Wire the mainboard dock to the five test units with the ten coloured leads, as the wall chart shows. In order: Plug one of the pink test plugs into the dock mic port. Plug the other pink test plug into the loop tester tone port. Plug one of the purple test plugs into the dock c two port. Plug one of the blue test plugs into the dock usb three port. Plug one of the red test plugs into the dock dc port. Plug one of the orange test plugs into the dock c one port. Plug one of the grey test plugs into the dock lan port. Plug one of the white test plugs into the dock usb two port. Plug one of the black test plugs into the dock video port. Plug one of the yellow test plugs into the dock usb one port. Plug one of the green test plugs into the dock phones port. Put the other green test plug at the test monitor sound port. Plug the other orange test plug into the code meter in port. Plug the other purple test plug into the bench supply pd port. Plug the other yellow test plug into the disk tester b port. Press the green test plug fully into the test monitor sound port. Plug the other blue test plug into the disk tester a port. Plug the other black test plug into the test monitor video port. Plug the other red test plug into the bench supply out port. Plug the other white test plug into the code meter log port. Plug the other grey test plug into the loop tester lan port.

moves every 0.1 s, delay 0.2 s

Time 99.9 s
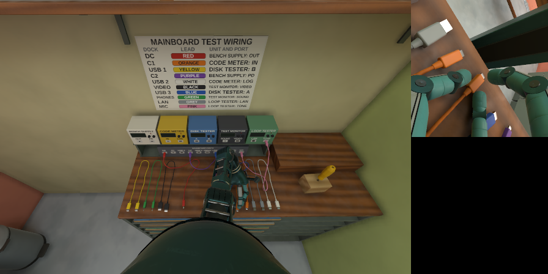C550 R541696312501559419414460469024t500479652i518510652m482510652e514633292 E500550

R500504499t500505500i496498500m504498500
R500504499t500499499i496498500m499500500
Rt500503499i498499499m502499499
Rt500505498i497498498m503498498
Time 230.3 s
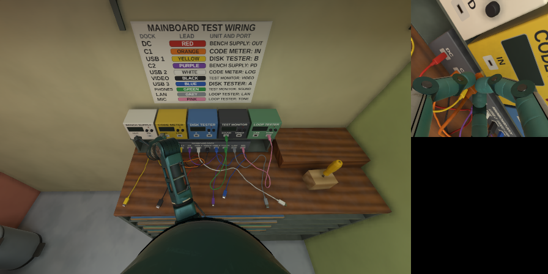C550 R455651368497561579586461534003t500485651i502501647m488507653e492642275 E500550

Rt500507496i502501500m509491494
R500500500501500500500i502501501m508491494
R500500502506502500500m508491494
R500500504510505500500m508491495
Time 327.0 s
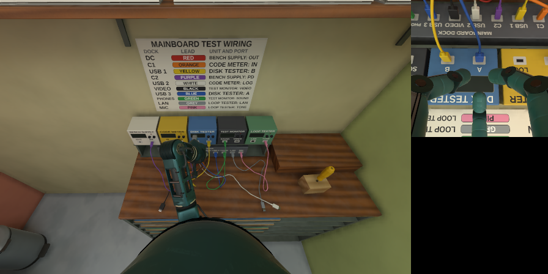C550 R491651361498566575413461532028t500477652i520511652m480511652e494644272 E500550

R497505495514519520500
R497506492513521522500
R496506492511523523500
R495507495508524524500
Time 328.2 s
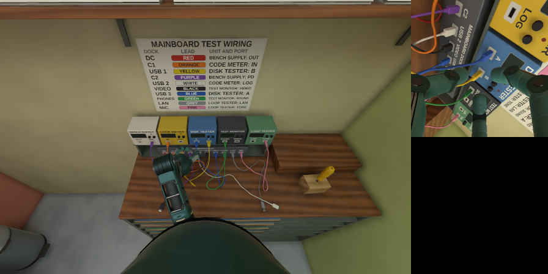C550 R485658355533548581522412543033t500475652i522512652m478512652e495647263 E500550

R486500494499526523500
R485499493498526523500
R484499492496527522500
R484499492495527522500
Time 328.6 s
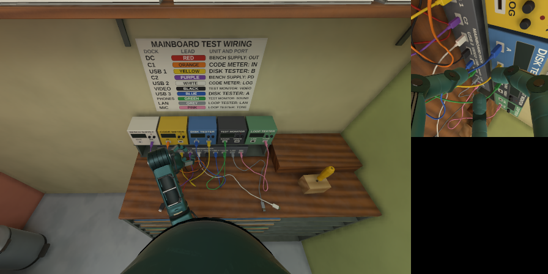C550 R480658352543561567562426527033t500475652i522512652m478512652e492645268 E500550

R482499492492526521500
R481501492490525521500
R481504491487525520500
R482509489484525518500
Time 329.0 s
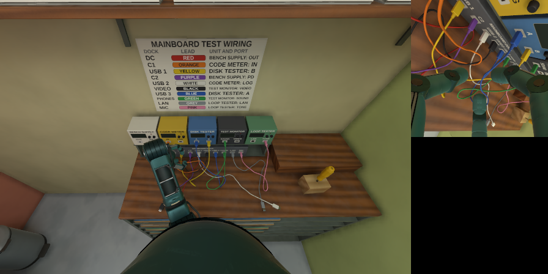C550 R473658348543579544587450505033t500475652i522512652m478512652e488642274 E500550

R481513486480524516500
R480516483478523515500
R480519481477522514500
R480521480477522514500
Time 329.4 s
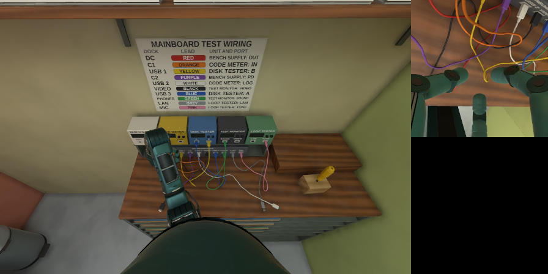C550 R466661343533593514594469485033t500475652i522512652m478512652e486638282 E500550

R483523480477522513500
R486525480476522512500
R491529477475522510500
R494532473474522509500
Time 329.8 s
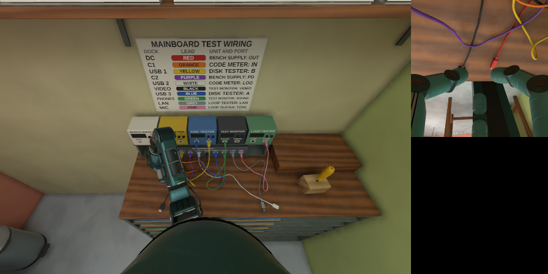C550 R457671333511595470590478461033t500475652i522512652m478512652e488636285 E500550

R496532470475520507500
R497529470477517505500
R499526474481514504500
R501522480486511503500
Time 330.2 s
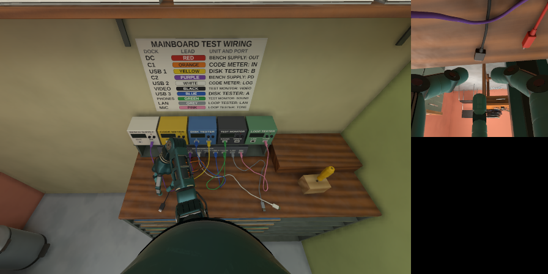C550 R454682322490580442580471447033t500475652i522512652m478512652e492638284 E500550

R501513488492506501500
hold
R500500500500500500500
hold
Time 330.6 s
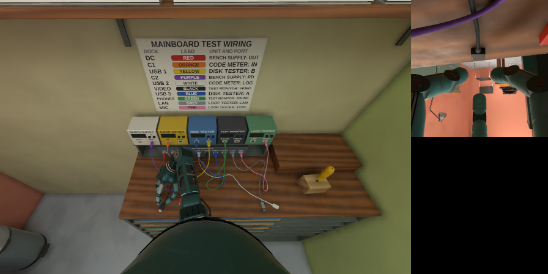C550 R453690313477565428572462442033t500475652i522512652m478512652e495640281 E500550

R500501499
R498504496501501500500
R496508493
R497511493
R498514496
R499516498500501501500
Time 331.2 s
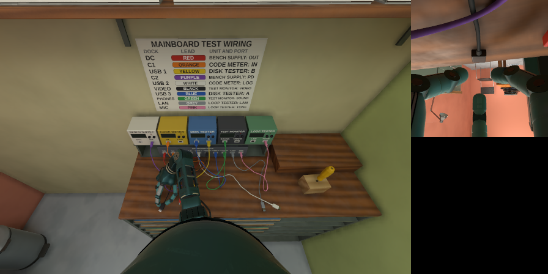C550 R453691312476566429572462441033t500475652i522512652m478512652e495641279 E500550

R499515499
R500509500500500500500
hold
R501502500
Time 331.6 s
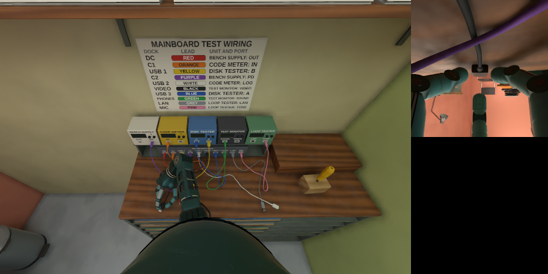C550 R452698311475566429572463441033t500475652i522512652m478512652e495641278 E500550

Rt500498501
R501503500t500501501i498499501m501499501
R502505499t500507501i493496501m506496501
R502508498t500500501i499499500m501499500
R502508498t500504498i494497497m507496497
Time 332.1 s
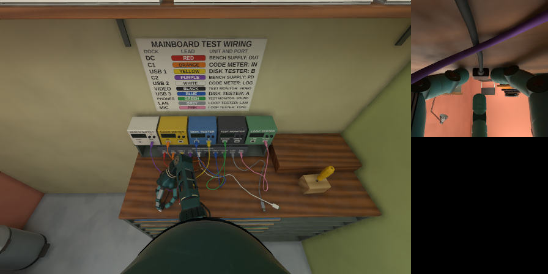C550 R452698311475566429572463441031t500477652i521512652m479512652e495641279 E500550

hold
Rt500503499i495497498m505497498
R500506499i496498499
hold
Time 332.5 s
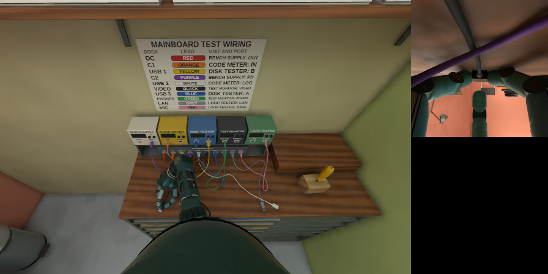C550 R452699312475566429572463441020t500482651i516509651m485509651e494641280 E500550

hold
R499496506504497498500t500505499i492495497m504498498
R499484514509493496500t500509497i487492494m509495495
R500468525516488494500t500510496i486492493m509495495
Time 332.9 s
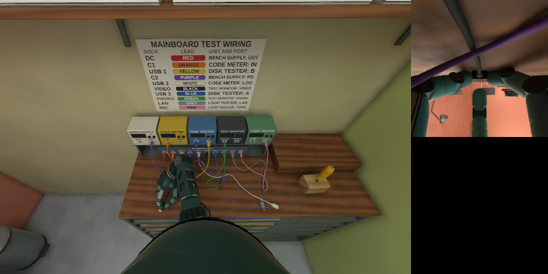C550 R452699312475566429572463441018t500482651i516509651m487507650e494641280 E500550

R504459530522485492500i488493494m505497498
R509455530526482489500t500511495i487492493m502499499
R513457523526480486500
R518463513525480483500
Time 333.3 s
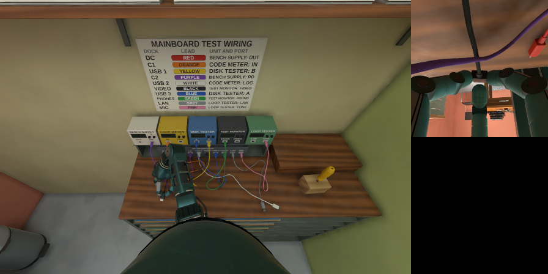C550 R454687321493584445579471446011t500482651i516509651m495503646e492640280 E500550

R524471502525480481500
R533478493524480480500
R541480489523480479500
R549480489522480478500
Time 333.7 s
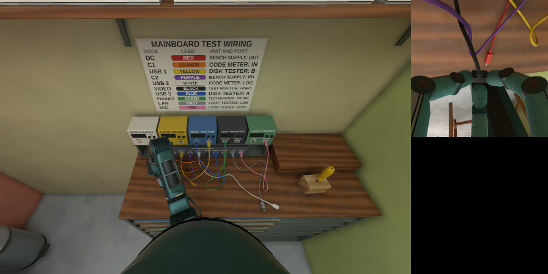C550 R463673327525595482585469458011t500482651i516509651m495503645e488641278 E500550

R555479491521479478500
R559480493517478476500
R561483496513478473500
R559488501506477471500
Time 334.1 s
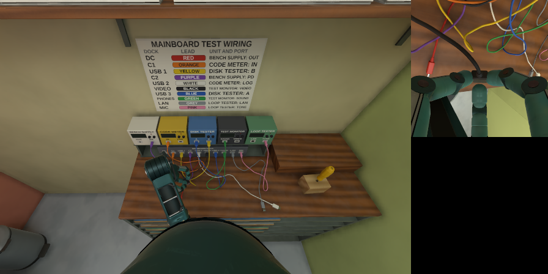C550 R484664325551583523585456471010t500482651i516509651m495503645e493647262 E500550

R556493505500477470500
R551496511495477471500
R546498516491476472500
R540499522488475474500
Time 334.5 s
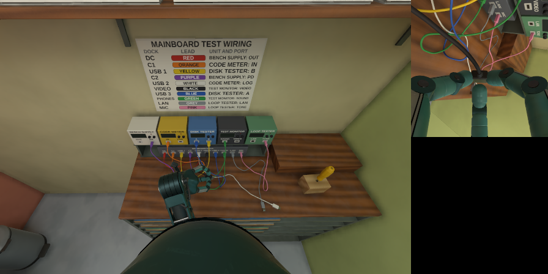C550 R507658326567557548568427492011t500482651i516509651m495503645e501650249 E500550

R535500526486474475500
R530500530485474477500
R526499533485473478500
R522498534485473479500
